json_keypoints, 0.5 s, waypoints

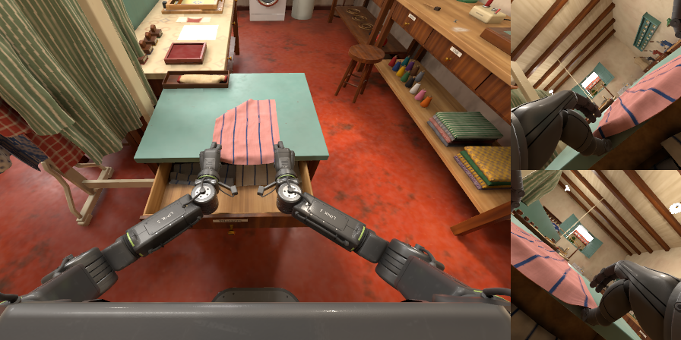R 580 -77 810, 75 1 -66, 66 1 75, 35, tips 12 14 104, 20 62 106, 6 62 106, -9 34 55, -18 33 50. L 577 130 811, 74 2 -67, -67 -1 -75, 37, tips 13 -13 105, 20 -63 106, 5 -62 106, -8 -34 55, -18 -33 50. Base. Head 0 54. Camera 126 0 1355, 58 0 -81, 0 -100 0
{"right": {"points": [490.1, -78.3, 889.8, 561.5, -77.4, 789.5, 598.0, -76.6, 830.6], "thumb": [12.4, 14.2, 104.5], "index": [20.1, 61.8, 105.9], "middle": [5.7, 61.9, 105.6], "ring": [-8.6, 33.8, 55.5], "little": [-18.2, 33.1, 49.6]}, "left": {"points": [487.7, 128.3, 891.1, 558.0, 129.9, 789.8, 596.1, 130.7, 832.3], "thumb": [13.0, -13.1, 104.8], "index": [19.8, -63.2, 105.6], "middle": [5.0, -62.2, 105.5], "ring": [-8.3, -33.7, 55.5], "little": [-17.6, -33.0, 50.1]}, "base": [0.0, 0.0, 0.000], "head": [0.000, 0.950]}

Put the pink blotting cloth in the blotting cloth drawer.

{"right": {"points": [485.9, -78.3, 896.9, 559.2, -77.4, 798.7, 591.9, -76.7, 835.5], "thumb": [12.4, 17.9, 104.5], "index": [20.0, 60.8, 104.9], "middle": [5.0, 60.8, 105.1], "ring": [-8.1, 33.8, 55.8], "little": [-18.2, 33.1, 50.6]}, "left": {"points": [483.8, 128.6, 898.9, 557.0, 130.2, 800.7, 589.4, 130.8, 837.0], "thumb": [13.0, -19.2, 104.3], "index": [19.8, -59.5, 105.1], "middle": [5.0, -60.1, 105.5], "little": [-17.6, -32.0, 50.0]}, "base": [0.1, 0.0, 0.000], "head": [0.002, 0.950]}
